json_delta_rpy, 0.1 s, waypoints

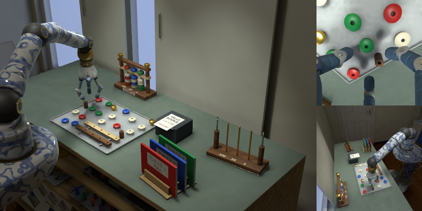R 591 284 88, -1 0 -100, -44 90 0, 55, tips 0 -36 147, 31 18 147, -31 18 147. Base. Camera -457 -1228 1029, 61 62 -49, 71 -71 -1

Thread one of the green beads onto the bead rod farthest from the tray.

{"arm": {"position": {"x": 1.9, "y": 1.3, "z": -7.4}, "rotation": {"roll": 0.4, "pitch": -0.4, "yaw": 0.0}, "thumb": {"thumb_x": 0.0, "thumb_y": 0.0, "thumb_z": 0.1}, "index": {"index_x": 0.2, "index_y": -0.4, "index_z": 0.2}, "middle": {"middle_x": -0.1, "middle_y": -0.4, "middle_z": 0.2}}, "base": {"forward": 0.1, "left": 0.0, "turn_left": -0.1}}
